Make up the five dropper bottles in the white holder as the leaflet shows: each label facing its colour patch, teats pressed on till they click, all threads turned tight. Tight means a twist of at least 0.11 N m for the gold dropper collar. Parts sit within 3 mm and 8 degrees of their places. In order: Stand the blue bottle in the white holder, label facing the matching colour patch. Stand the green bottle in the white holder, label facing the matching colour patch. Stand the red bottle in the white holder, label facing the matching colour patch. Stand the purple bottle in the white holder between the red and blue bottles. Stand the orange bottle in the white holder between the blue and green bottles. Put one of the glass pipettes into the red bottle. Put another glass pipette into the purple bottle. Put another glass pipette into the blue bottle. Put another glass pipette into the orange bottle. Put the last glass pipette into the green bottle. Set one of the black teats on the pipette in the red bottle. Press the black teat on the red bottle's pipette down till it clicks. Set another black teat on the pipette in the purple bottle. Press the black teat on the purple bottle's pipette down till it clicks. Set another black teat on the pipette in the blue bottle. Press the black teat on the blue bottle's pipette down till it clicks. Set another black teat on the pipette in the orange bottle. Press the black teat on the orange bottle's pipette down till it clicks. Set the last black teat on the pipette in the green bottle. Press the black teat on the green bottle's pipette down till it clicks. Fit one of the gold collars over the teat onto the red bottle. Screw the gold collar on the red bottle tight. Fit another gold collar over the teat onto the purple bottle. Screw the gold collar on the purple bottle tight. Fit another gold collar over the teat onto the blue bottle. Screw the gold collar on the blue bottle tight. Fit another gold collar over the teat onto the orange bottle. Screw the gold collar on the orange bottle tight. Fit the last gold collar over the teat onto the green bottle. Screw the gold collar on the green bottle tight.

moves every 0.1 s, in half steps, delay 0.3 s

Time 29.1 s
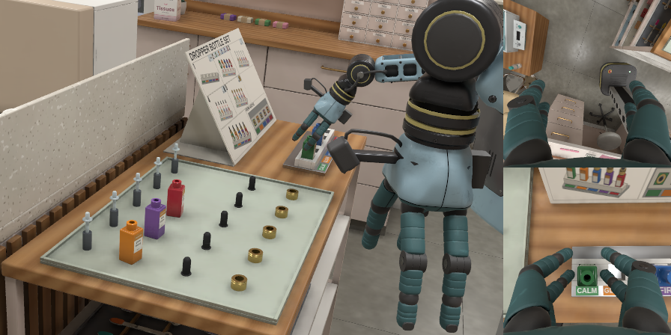C522 R547625628452587514528500596038t519473631i519527631m481527631r481473631e646562598 L546573378500600500493500600112t519566631i519434631m481434631r481566631e611551356

R410482398500492500500
R408490392
R407494390500494500500
R408494389501492502500
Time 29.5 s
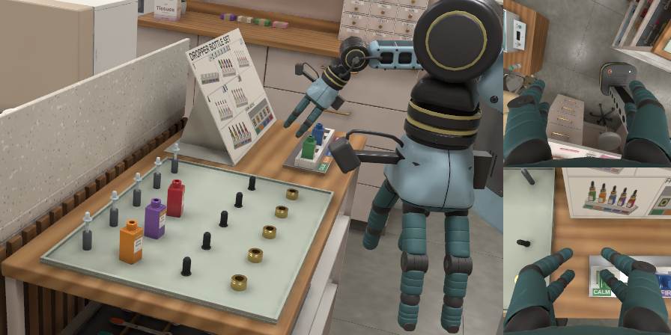C522 R539617618452587513526500597038t519473631i519527631m481527631r481473631e642561601 L546573377500600500493500600112t519566631i519434631m481434631r481566631e611552356

R408494389500492503500
R408496389498492501500
R408496389498492501500
R408496389498492501500
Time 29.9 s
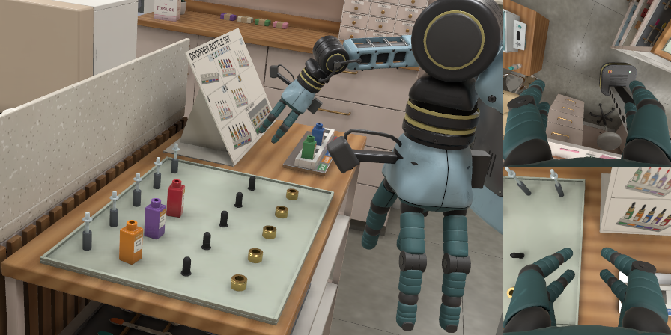C522 R521616598452587511521499598038t519473631i519527631m481527631r481473631e622561609 L546573378500600500493500600112t519566631i519434631m481434631r481566631e611551356

R408494389498492501500
R408494389501492502500
R408494389501492502500
R408494389e367498460
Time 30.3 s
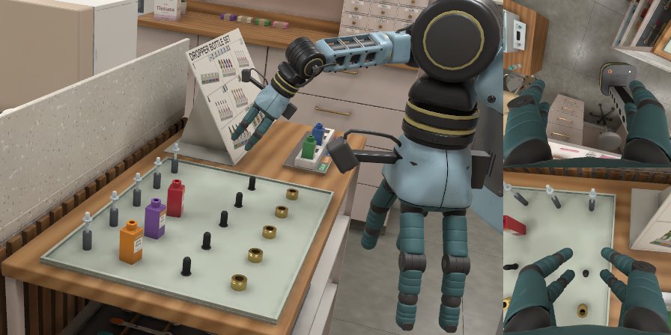C522 R506616581451587509517500598038t519473631i519527631m481527631r481473631e601561610 L546573378500600500493500600112t519566631i519434631m481434631r481566631e611552356

R408494389500494503500e370496449
R408494389500492503500e377494438
R409498393498492501500e386498430
R420514405498492501500e402502431
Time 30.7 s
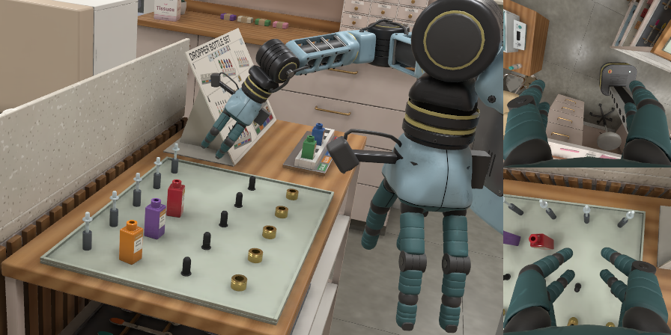C522 R490615563451587507514499599038t519473631i519527631m481527631r481473631e578561604 L546573377500600500493500600112t519566631i519434631m481434631r481566631e611551356

R436532423
R461532452
R482520476500498503500
hold
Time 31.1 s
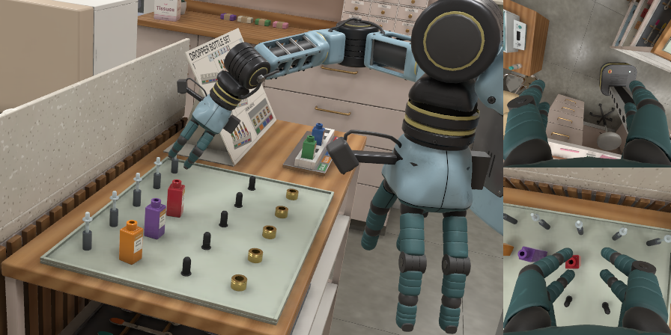C522 R477617547451587505510500599038t519473631i519527631m481527631r481473631e561561594 L546573377500600500493500600112t519566631i519434631m481434631r481566631e611552356

hold
hold
hold
R500520497500502500500
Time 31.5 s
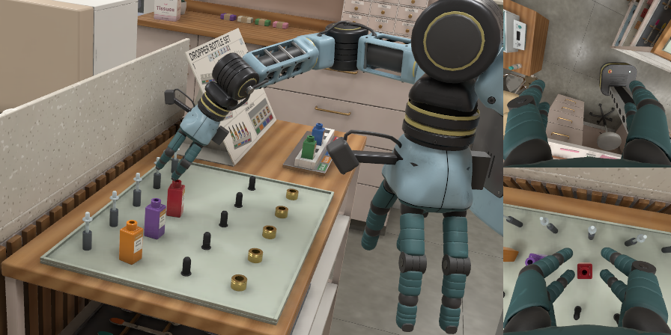C522 R474620544451587505509500600038t519473631i519527631m481527631r481473631e559562591 L546573377500600500493500600112t519566631i519434631m481434631r481566631e611552356

R499540493
R499558493
R500560497
R502544499
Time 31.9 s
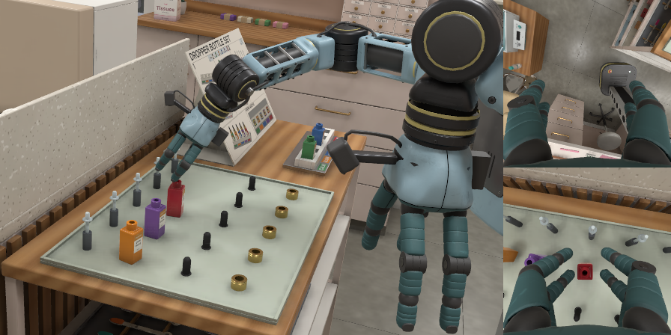C522 R474623543451587505510500600038t519473631i519527631m481527631r481473631e558563590 L546573377500600500493500600112t519566631i519434631m481434631r481566631e611552356

hold
hold
hold
hold
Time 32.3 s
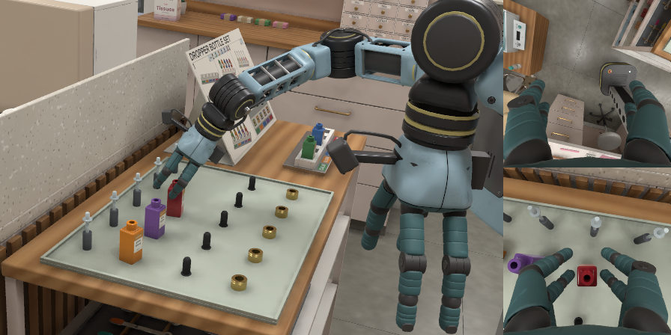C522 R473630542451587505510500599038t519473631i519527631m481527631r481473631e557566589 L546573377500600500493500600112t519566631i519434631m481434631r481566631e611552356

Rm500492500r500507500
hold
hold
hold
Rm500495499r500505499
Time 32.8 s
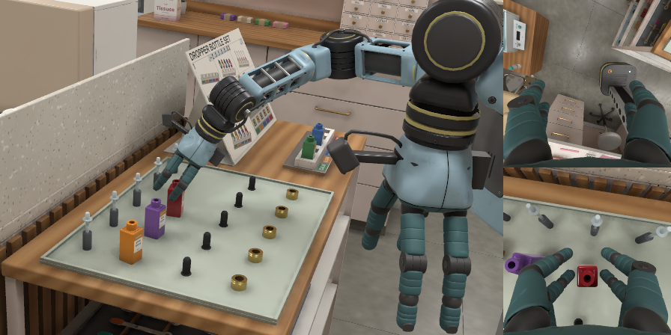C522 R473631542451587505510500599038t519473631i519527631m481524632r481476631e557566589 L546573377500600500493500600112t519566631i519434631m481434631r481566631e611552356

Rm500494498r500507499
Rm500492497r500509498
Rm500491496r500510497
Rm500489496r500511497
Rm500488496r500512496
hold
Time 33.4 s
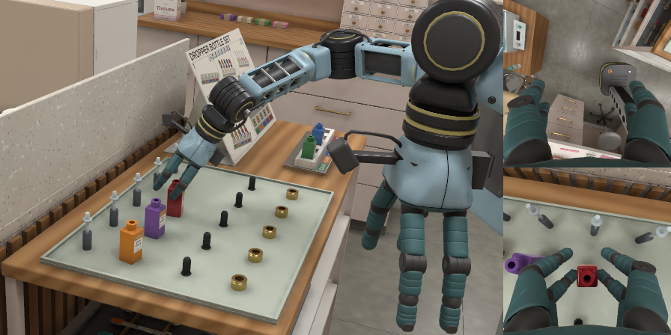C522 R473631542451587505510500599038t519473631i519527631m481521631r481479632e557566589 L546573377500600500493500600112t519566631i519434631m481434631r481566631e611552356

hold
R501478502
R501454502
R501438502
R503436500
R503452500
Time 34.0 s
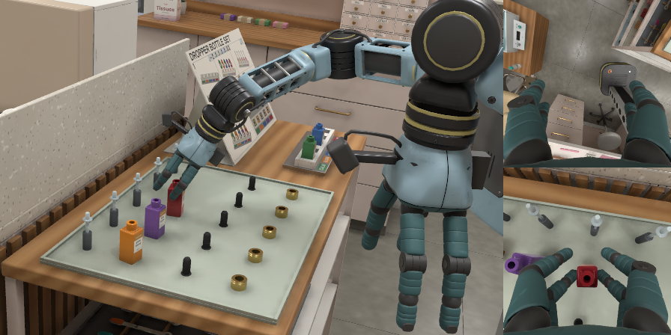C522 R473629542451587505510500599038t519473631i519527631m481521631r481479631e557565589 L546573377500600500493500600112t519566631i519434631m481434631r481566631e611552356

hold
hold
hold
hold
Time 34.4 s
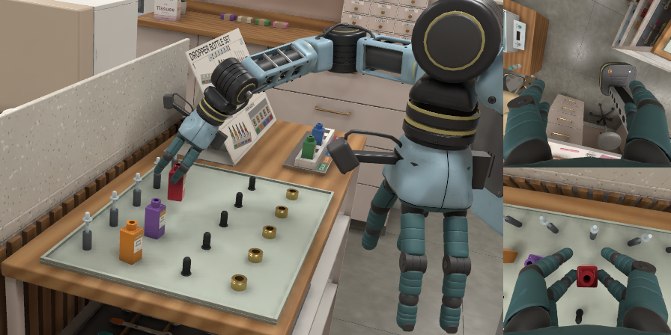C522 R474620542450587505510500599038t519473631i519527631m481521631r481479631e558563590 L546573377500600500493500600112t519566631i519434631m481434631r481566631e611552356

R522494534500502500500
R544488568
R564484601500504500500
R576482617500504500500
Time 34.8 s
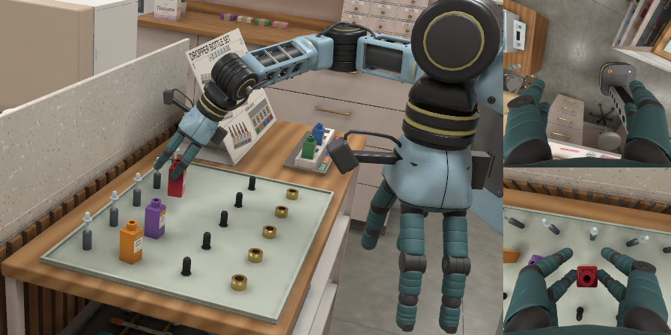C522 R474620542451587505510500599038t519473631i519527631m481521631r481479631e559562591 L546573377500600500493500600112t519566631i519434631m481434631r481566631e611552356

R581480623500504500500
R582480627500504500500
R582480627500504500500
R582480627502506499500
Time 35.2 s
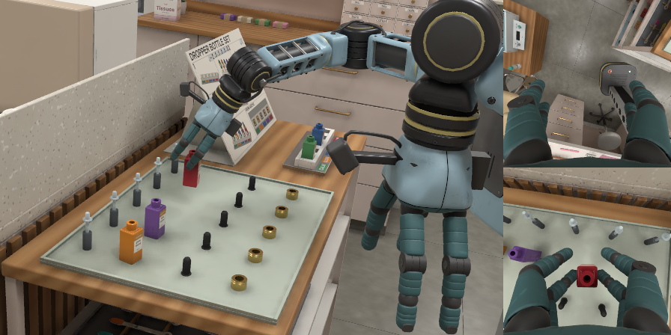C522 R483617558450586506512500599038t519473631i519527631m481521631r481479631e574562602 L546573377500600500493500600112t519566631i519434631m481434631r481566631e611552356

R584480629
R584478629500504497500
R584480629499504498500
R585480627499506498500e615506500 Le500498500
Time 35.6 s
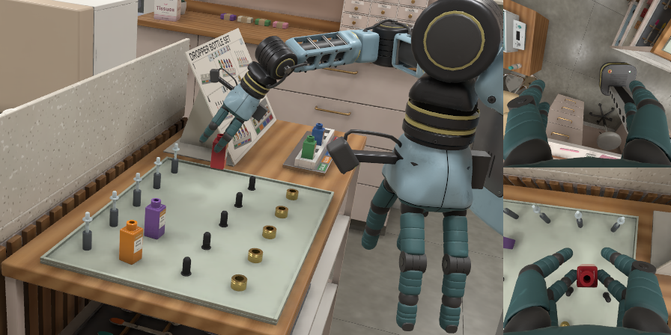C522 R496614578450586507514500599038t519473631i519527631m481521631r481479631e594561609 L546573377500600500493500600112t519566631i519434631m481434631r481566631e611552356

R584482629e608512493
R582484627500506500500
R582490627
R584492629502506499500
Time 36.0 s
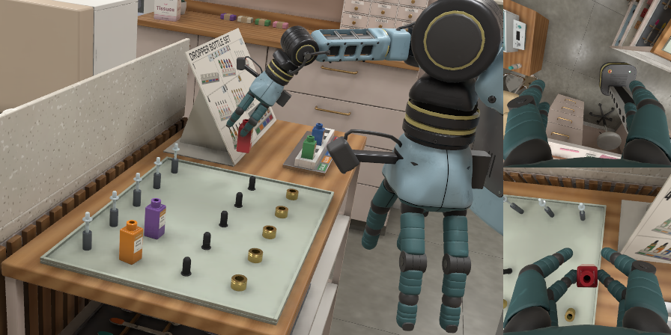C522 R509611599451587508517500599038t519473631i519527631m481521631r481479631e614561610 L546573378500600500493500600112t519566631i519434631m481434631r481566631e611552356

R585492627
R585492627502506499500e558508481
R584490626e546510483
R582490627500504500500e533512487
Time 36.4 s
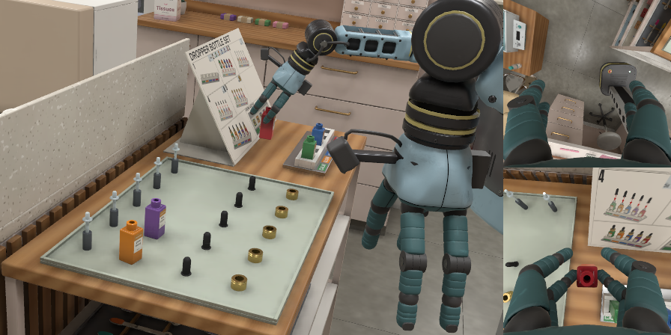C522 R522609620451587509519500598038t519473631i519527631m481521631r481479631e627562607 L546573378500600500493500600112t519566631i519434631m481434631r481566631e611551356

R582492627500504500500e523508490
R585492627500506500500e513510494
R585492627
R585492627503506500500
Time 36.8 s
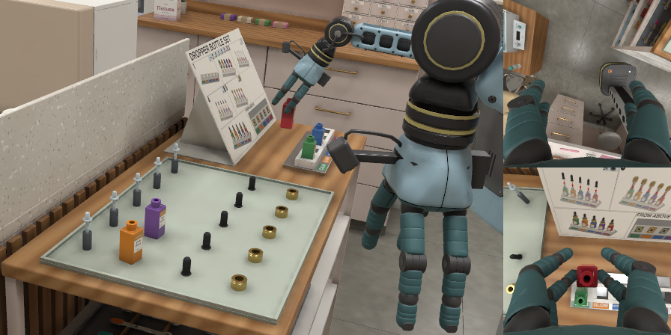C522 R536608640451587510521500598038t519473631i519527631m481521631r481479631e633564605 L546573378500600500493500600112t519566631i519434631m481434631r481566631e611551356

R585492627503506500500
R583496624503506500500
R577516618
R570540607502504499500e446510518
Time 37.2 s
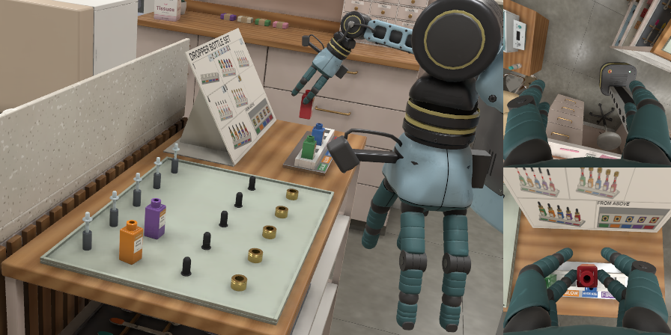C522 R549607661451587511523501597038t519473631i519527631m481521631r481479631e633565605 L546573378500600500493500600112t519566631i519434631m481434631r481566631e611551356

R550572576502504499500e454520514
R530590546e466526506
R514574519
hold
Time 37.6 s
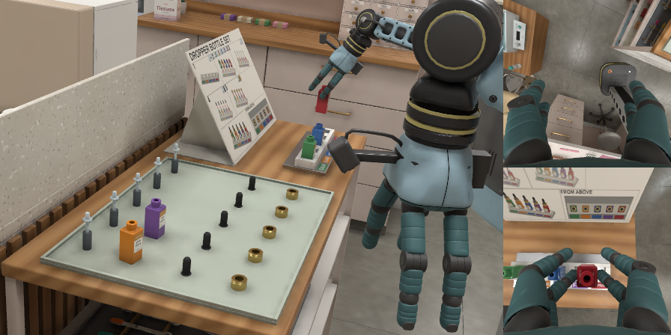C522 R561611680451586512525501597038t519473631i519527631m481521631r481479631e626566608 L546573378500600500493500600112t519566631i519434631m481434631r481566631e611552356

hold
hold
hold
hold
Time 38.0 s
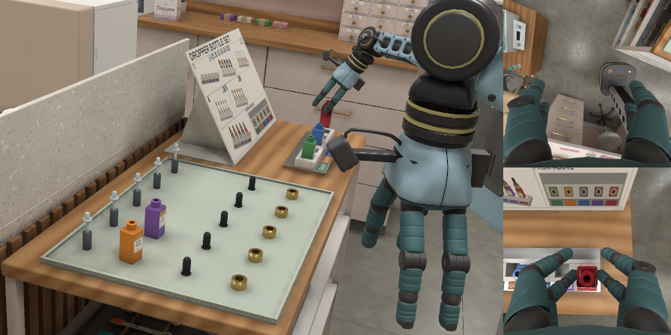C522 R564622684452587513526501596038t519473631i519527631m481521631r481479631e623569608 L546573378500600500493500600112t519566631i519434631m481434631r481566631e611551356

hold
hold
R500498497
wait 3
R502504499
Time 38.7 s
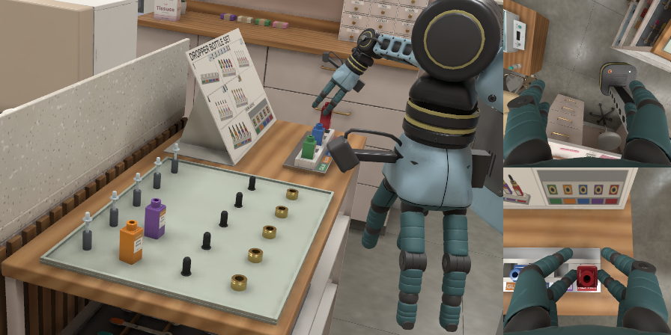C522 R564622684452587513526500596038t519473631i519527631m481521631r481479631e623569608 L546573378500600500493500600112t519566631i519434631m481434631r481566631e611551356

R502508499
R502516499
R503522497
R503530497
R503534497
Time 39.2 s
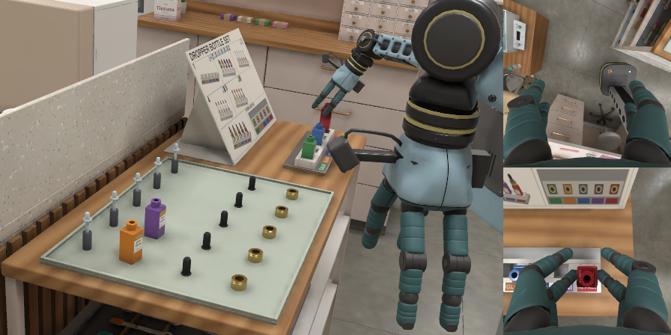C522 R564623684452587513526500596038t519473631i519527631m481521631r481479631e623569608 L546573378500600500493500600112t519566631i519434631m481434631r481566631e611551356

R502524499
R502512499
hold
hold
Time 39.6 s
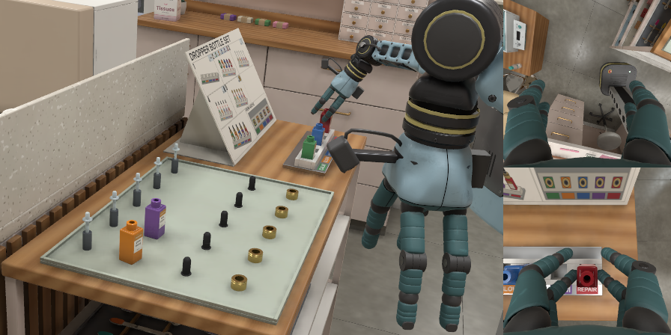C522 R564628684452587513526500596038t519473631i519527631m481521631r481479631e623570608 L546573378500600500493500600112t519566631i519434631m481434631r481566631e611551356

hold
Rm500509500r500491500
Rm500512499r500488499
Rm500512499r500488499
Rm500507500r500493500
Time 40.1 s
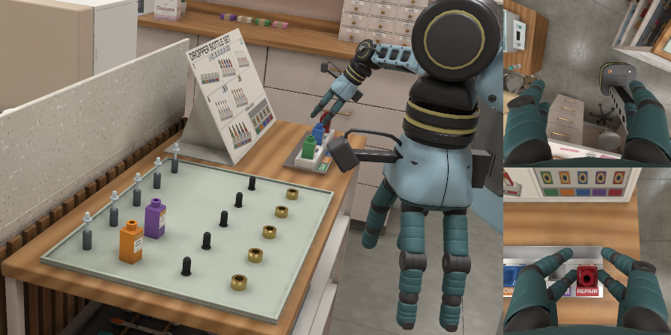C522 R564629684452587513526500596038t519473631i519527631m481521631r481479631e622571608 L546573378500600500493500600112t519566631i519434631m481434631r481566631e611551356

R502500499m500499500r500501500
Rm500496501r500504501
Rm500495501r500505500
hold
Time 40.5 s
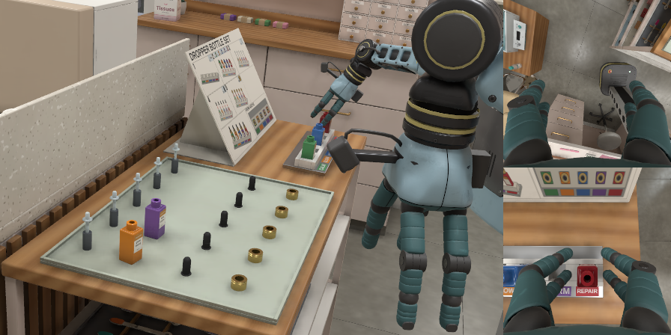C522 R564629684452587513526500596038t519473631i519527631m481532630r481468631e622571608 L546573378500600500493500600112t519566631i519434631m481434631r481566631e611551356

hold
hold
R499458496
R494424487
R476420454e545480490
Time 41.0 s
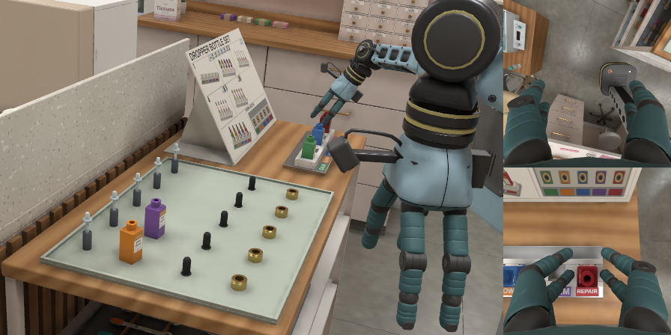C522 R564629684452587513526500596038t519473631i519527631m481527631r481473631e622571608 L546573378500600500493500600112t519566631i519434631m481434631r481566631e611551356

R454440418500502500500e559484483
R439464388e562488480
R429482373500502500500e552490481
R425490366e539490484
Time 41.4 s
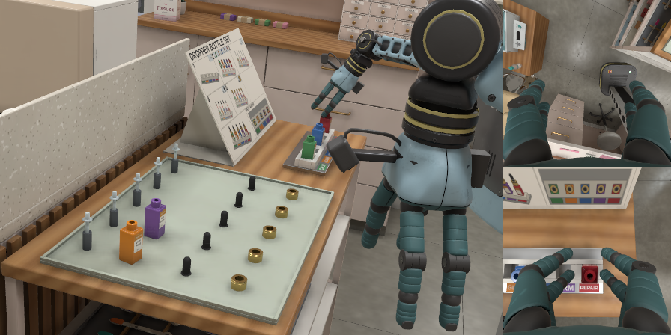C522 R561620680452587513527500596038t519473631i519527631m481527631r481473631e628568607 L546573378500600500493500600112t519566631i519434631m481434631r481566631e611551356

R424494365e523490490
R424496365498502501500e512490495
R425498363
R425496363
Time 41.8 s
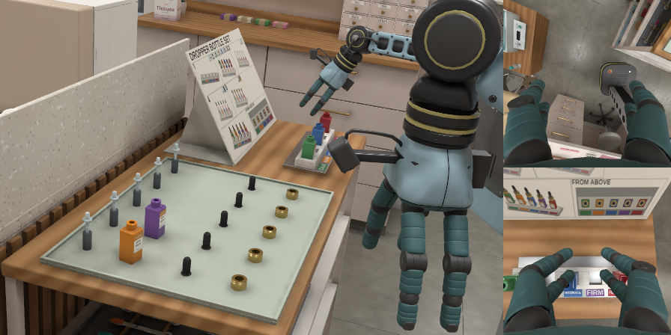C522 R550617661453587515528499596038t519473631i519527631m481527631r481473631e635566604 L546573378500600500493500600112t519566631i519434631m481434631r481566631e611551356

R425496363
R425496366498500501500e465494515
R425498366
R425498366498502501500
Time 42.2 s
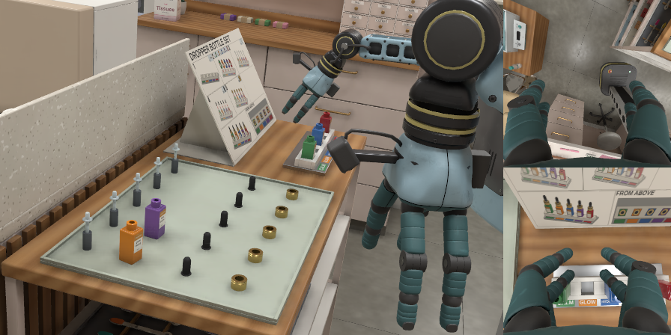C522 R538617640453587516529499596038t519473631i519527631m481527631r481473631e634563605 L546573378500600500493500600112t519566631i519434631m481434631r481566631e611551356

R426496368
R426496368
R426496368498502501500
R426496368
